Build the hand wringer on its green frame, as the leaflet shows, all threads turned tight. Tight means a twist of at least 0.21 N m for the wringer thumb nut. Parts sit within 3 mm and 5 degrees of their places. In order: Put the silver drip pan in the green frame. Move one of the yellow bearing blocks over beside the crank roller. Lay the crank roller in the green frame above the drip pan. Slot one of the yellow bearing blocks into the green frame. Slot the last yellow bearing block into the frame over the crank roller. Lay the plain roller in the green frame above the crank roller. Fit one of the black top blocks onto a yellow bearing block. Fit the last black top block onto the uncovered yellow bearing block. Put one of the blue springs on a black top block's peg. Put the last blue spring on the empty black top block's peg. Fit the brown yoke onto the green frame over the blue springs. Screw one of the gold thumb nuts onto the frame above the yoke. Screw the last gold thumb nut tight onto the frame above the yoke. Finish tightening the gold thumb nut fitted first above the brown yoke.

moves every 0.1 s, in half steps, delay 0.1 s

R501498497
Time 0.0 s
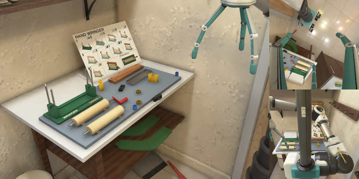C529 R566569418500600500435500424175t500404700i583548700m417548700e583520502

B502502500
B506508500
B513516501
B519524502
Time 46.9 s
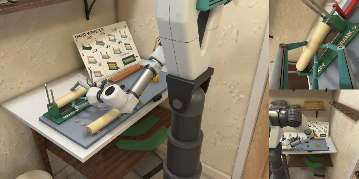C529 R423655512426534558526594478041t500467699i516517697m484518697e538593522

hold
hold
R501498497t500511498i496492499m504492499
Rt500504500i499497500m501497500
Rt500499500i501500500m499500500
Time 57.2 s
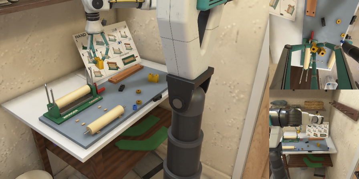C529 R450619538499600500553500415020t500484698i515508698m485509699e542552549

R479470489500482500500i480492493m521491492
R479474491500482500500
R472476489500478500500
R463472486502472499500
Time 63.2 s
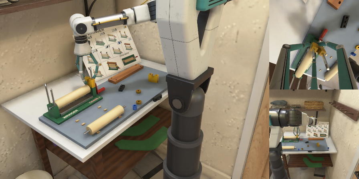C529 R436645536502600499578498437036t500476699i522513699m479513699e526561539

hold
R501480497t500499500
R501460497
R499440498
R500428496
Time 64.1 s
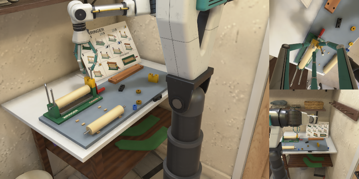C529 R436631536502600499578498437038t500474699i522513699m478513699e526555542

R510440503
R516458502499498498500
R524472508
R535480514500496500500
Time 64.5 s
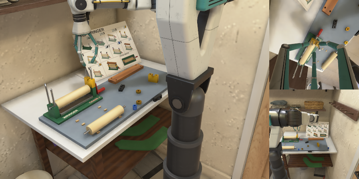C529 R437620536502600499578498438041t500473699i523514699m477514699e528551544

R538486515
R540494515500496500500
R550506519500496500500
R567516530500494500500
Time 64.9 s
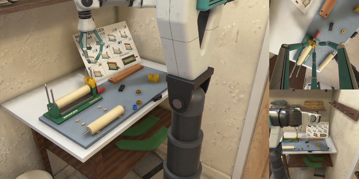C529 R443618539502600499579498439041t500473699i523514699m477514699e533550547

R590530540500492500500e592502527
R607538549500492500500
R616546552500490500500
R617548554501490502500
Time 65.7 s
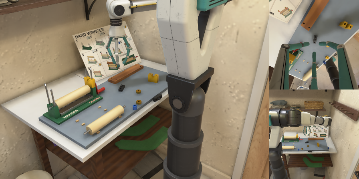C529 R478632556500600499585499448041t500473699i523514699m477514699e567551553

R617548554502490499500
R617548554502490499500
R616548552500490500500
R616548552501490502500
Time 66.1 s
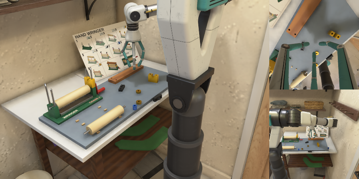C529 R498641566500600500588499453041t500473699i523514699m477514699e584550552

R609546548501490502500
R596544543
R567540530502494499500
R541534518
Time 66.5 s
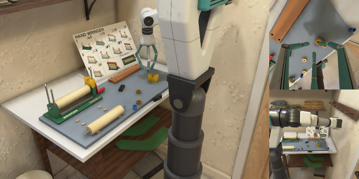C529 R515649574500600499590500457041t500473699i524514699m477514699e598547549

R517522506
hold
R501502497
R501498497500500500500
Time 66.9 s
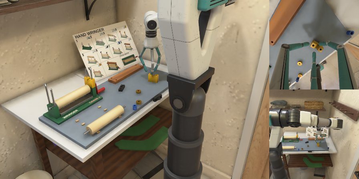C529 R519653576500600500591500458041t500473699i524514699m477514699e600547548

R501498497
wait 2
R500508496
R502520493
R502528493e492506501
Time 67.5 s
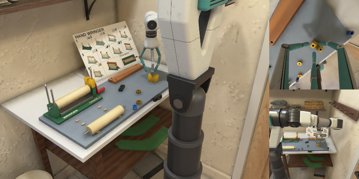C529 R519654576500600500591500458041t500473699i524514699m477514699e600547548

R500532494
R499530496
R499528498
R501518497
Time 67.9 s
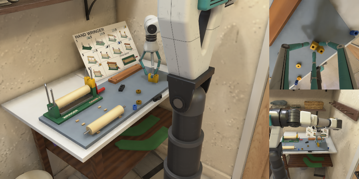C529 R519659575500600500591500458041t500473699i524514699m477514699e599548548

hold
hold
hold
Rt500502500i498499500m502499500
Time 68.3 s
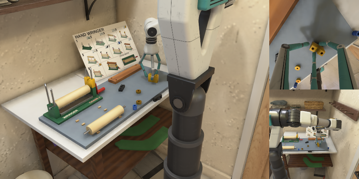C529 R519662575500600500591500458041t500473699i524514699m477514699e598549548

R499498498t500508500i493496500m507496500
Rt500511500i490494500m510494500
Rt500511500i490494500m510494500
Rt500502499i497498499m503498499
Rt500506497i491495496m510495496
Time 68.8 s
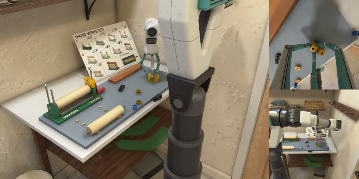C529 R519662575500600500591500458024t500482700i516509700m484509700e598550548

Rt500512495i483491492m517491492
Rt500515495i480490492m520489492
hold
Rt500513496
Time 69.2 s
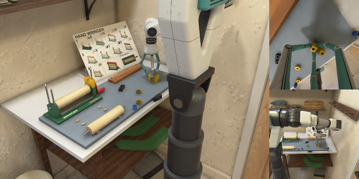C529 R519662575500600500591500458020t500484698i515508699m485508699e598550548

Rt500512496
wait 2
R498482494
R495468491m520491492
R483454485
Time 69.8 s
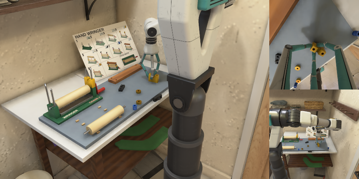C529 R519662575500600500591500458020t500485698i515508699m485508699e598549548

R468450474500502500500
R447448458500504500500
R429448444500504500500
R412444433500506500500t500511497i480491492m520491492
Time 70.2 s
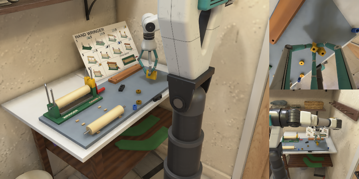C529 R516655573500600500591500458019t500485698i515508699m485508699e597548549

R406442427500506500500
R402442422500506500500
R400442423500506500500e426510513
R400440423500506500500
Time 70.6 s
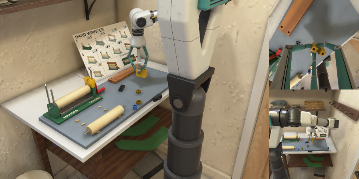C529 R501647562500600500589500455019t500485698i515508699m485508699e588551551

R399440421500506500500
R401440420500506500500t500510497i479491492m521492492
R402440422500506500500
R402440422500506500500
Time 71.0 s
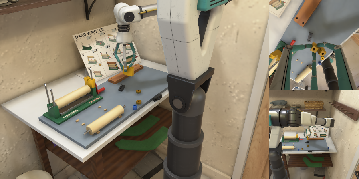C529 R482636548500600500587500451019t500485698i515508699m485508699e573553552

R400440423500506500500
R400442423500506500500
R400442423500506500500
R399444421500506500500
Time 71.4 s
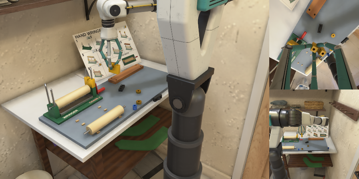C529 R468628537500600500586500449019t500485698i515508699m485509699e556554551

R398448419500506500500
R396458418500506500500e386488467
R395466416500506500500i478492492m522493492
R393472417500506500500
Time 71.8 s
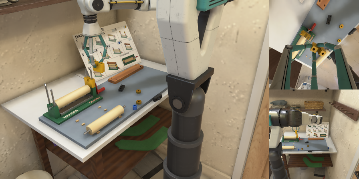C529 R448618523500600500584500445019t500485698i515508699m485509699e536553547

R392476415501506502500
R390478416501506502500
R392480415501506502500
R392478415501508502500
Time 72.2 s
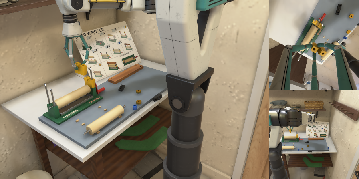C529 R432615511500600500582500443019t500486698i515509699m486509699e516551538

R395478416
R404480423501506502500
R417486434
R441494452501504502500t500509497i477493491m522492491
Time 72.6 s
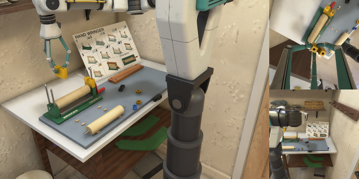C529 R412611496500600500580500439019t500486698i515509699m486509699e499548524

R464504469
R483504485
R493502492
R499500496
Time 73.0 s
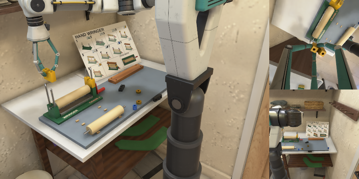C529 R404611490500600500578500438020t500486698i514509699m485509699e492547516

hold
hold
Rt500508498m523493491
hold
hold
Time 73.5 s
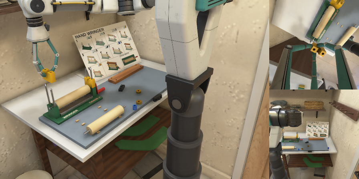C529 R403612489499600500578501438020t500486698i514509699m485509699e492547516

R490504502498500494500
R479510506495500491500
R474518506495500491500
R476524505495502493500
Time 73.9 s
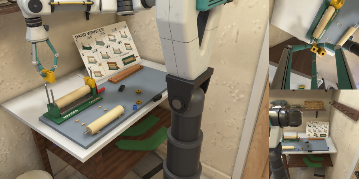C529 R402613490502600499578498438020t500486698i514509699m485509699e490547514

R485524501
R496524500499500498500
R499522498
R501520497
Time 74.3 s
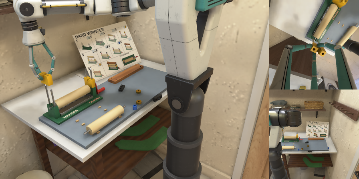C529 R399616491505600497578494438020t500486698i514509699m485509699e487547509

R501514497t500507498
hold
R501500497
hold
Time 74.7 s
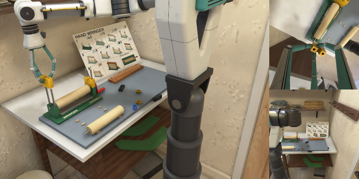C529 R399620491505600497578494438020t500486698i514509699m485509699e487548508

hold
R501506497
R501518497
R500532496
R500542496
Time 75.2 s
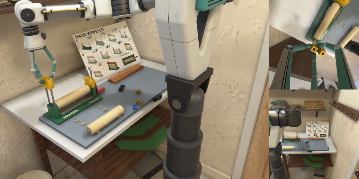C529 R399621491505600497578494438020t500486698i514509699m485509699e487549508

R500552496
R502560495
R501564497e495522481
R501566497t500506498i477493491m524493490
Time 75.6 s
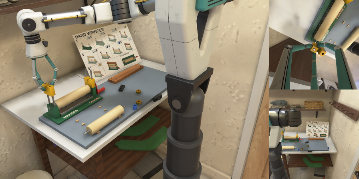C529 R399631491505600497578494438020t500486698i515509699m485509699e487553506

R501564497
R501558497m523494491
R501546497
R503532497
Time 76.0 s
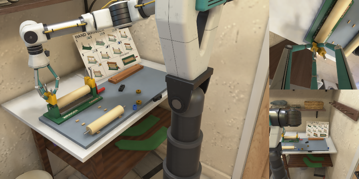C529 R399641491505600497578494438020t500486698i515509699m486509698e487557503

R501516497
R501506497
Rt500505499
hold
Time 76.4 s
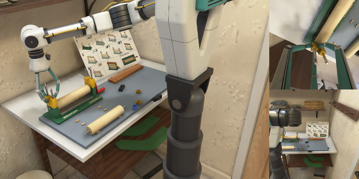C529 R399645491505600497578494438020t500486698i515509699m486509698e487559501

hold
Rt500503499i488497496m512497496
Rt500500499i500500501m500500501
Rt500499500i501500500m499500500
Rt500498500i501501500m499501500
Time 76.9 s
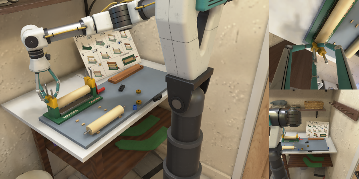C529 R399645491505600497578494438022t500485698i516510699m484510699e487559501

Rt500498500i501501499m499501499
Rt500497500i502502500m498501500
Rt500494501i504502500m495503500
Rt500493501
Rt500495501i503501500m497501500
Rt500497501m499500501
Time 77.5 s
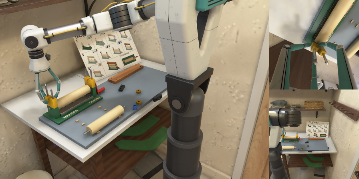C529 R399645491505600497578494438032t500479698i520512699m480512699e487559501

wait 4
R503498497
hold
hold
hold
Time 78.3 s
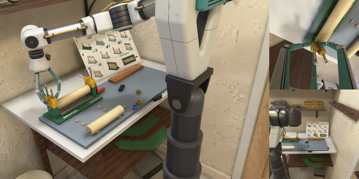C529 R399645491505600497578494438038t500475700i522513699m478513700e487559501

R501480497
R501460497
R501438497
R501426497
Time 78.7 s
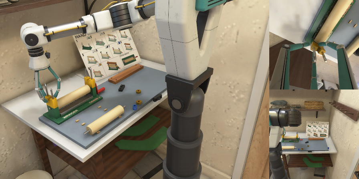C529 R399642491505600497578494438038t500475700i522513699m478513700e487558502

R501420497
R501420497
R503420497
R506422493t500497500i503501500m498501500e498462516
